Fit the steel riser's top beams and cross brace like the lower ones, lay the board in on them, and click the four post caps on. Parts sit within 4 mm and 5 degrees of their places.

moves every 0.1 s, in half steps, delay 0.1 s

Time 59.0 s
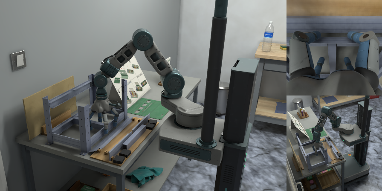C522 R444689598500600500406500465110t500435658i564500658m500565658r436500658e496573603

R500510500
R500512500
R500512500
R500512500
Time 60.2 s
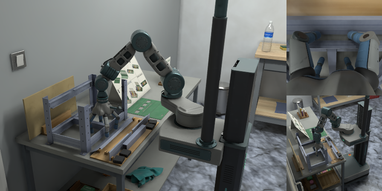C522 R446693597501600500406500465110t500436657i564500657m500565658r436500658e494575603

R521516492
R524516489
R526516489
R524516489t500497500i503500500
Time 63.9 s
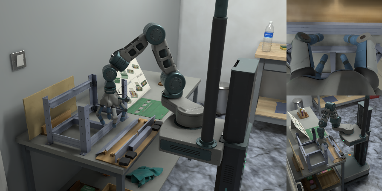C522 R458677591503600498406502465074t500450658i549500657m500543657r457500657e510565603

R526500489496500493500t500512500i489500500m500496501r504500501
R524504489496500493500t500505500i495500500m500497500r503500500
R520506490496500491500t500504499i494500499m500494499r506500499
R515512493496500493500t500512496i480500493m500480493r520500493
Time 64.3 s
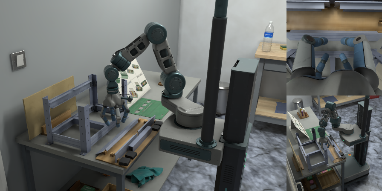C522 R464678589509600496407507465058t500461657i539500657m500538657r462500657e511565603

R507518496497500495500t500501500i499500500m500500501r500500501
R504520499499500494500m500505501
R500520500499500494500m500510503r490500503
R498520500i505500501
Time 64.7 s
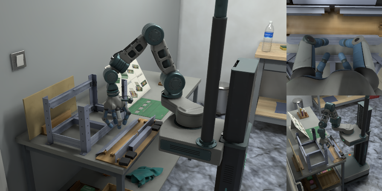C522 R465682588513599495407510465054t500463657i536500657m500536657r464500658e507567603

R498518500498500498500
R498516500
R498514500
R500510500
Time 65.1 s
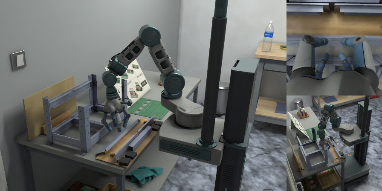C522 R464685588514599493407511464056t500462657i538500657m500538657r462500658e504568602

R502506500
hold
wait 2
R500502500
R500508500
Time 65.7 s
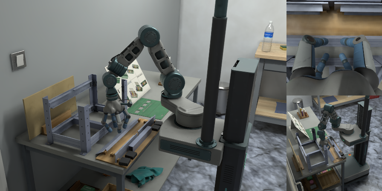C522 R465686588514599494407511464056t500462657i538500657m500538657r462500658e503569602

R500512500
R500512500
R500510500
R500510500
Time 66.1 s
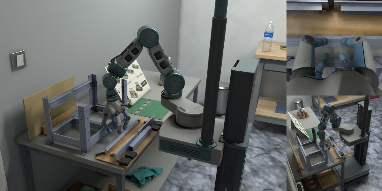C522 R465688588514599494407511464056t500462657i538500657m500538657r462500658e502569602

R502510500
R504508499
R504508499
R506510499
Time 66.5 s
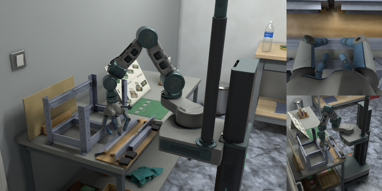C522 R465690588514599494407511464056t500463657i538500657m500538657r462500658e501570602

R507508496502500502500t500499501
R509506496503500504500
R513506495501500504500t500498501i501500501
R513506495501500504500i501500501
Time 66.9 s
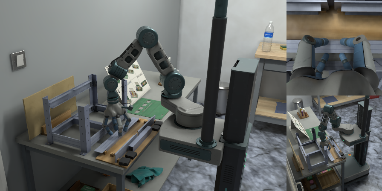C522 R466690588513599495407510465055t500464657i538500657m500538658r462500658e502569601

R515506495501500504500t500497501r501500500
R515504495501500506500t500498501
R511500496501500506500r501500500
R509498496501500504500t500501500
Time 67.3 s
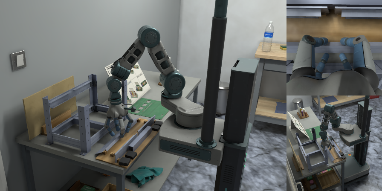C522 R469691587509600496407507465059t500461658i538500658m500539658r462500657e505568600

R507498496500500502500
R504498497500500502500t500501499
hold
R502500500
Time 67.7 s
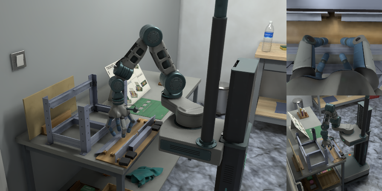C522 R470691586508600496407506465057t500462658i538500658m500539658r462500657e506568600

Re505504503
hold
hold
hold
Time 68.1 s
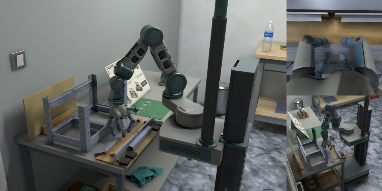C522 R470691586508600496407506465058t500462657i538500658m500539658r462500657e507568601

Rt500496500i503500500m500503500r496500500
R498500502t500489500i511500500m500511500r488500500
R493498504r489500500
R489498506500502498500t500493500
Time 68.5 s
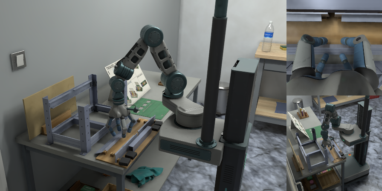C522 R470691586508600496407506465070t500455657i544500658m500544658r456500658e506568601

R489500506499502496500
R489502504499500496500
R491504504499500496500
R495506503
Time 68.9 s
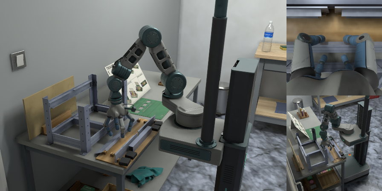C522 R467691587510599496407508465080t500451657i549500658m500549658r451500658e504569601

R498510500498500498500
R500512500
R500512500
R500510500
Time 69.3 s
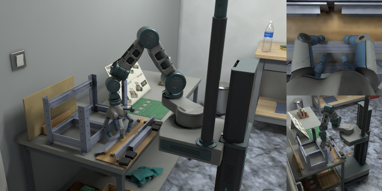C522 R467693588511599494407509465080t500451657i549500658m500549658r451500658e502571601

R502510500
R502508500
hold
R500502500
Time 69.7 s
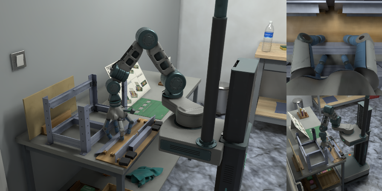C522 R467695587511599495407508465080t500451657i549500658m500549658r451500658e501571601

hold
R500502500
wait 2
Rt500505500i494500500m500495500r505500500
hold
Rt500505500i494500500m500495500r505500500
